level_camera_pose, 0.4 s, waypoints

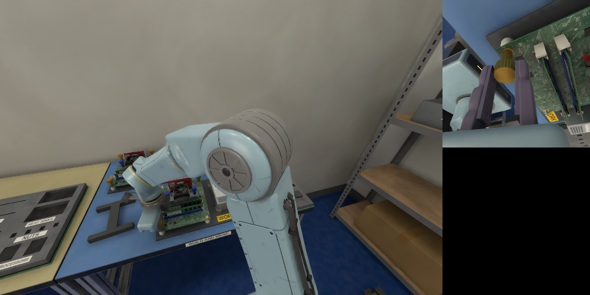R -203 480 322, 0 100 0, -4 0 100, 22. Camera 527, 0 53 85, 100 0 0
R449620331500600500496500600022

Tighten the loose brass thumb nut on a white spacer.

R451620330500600500554500584016
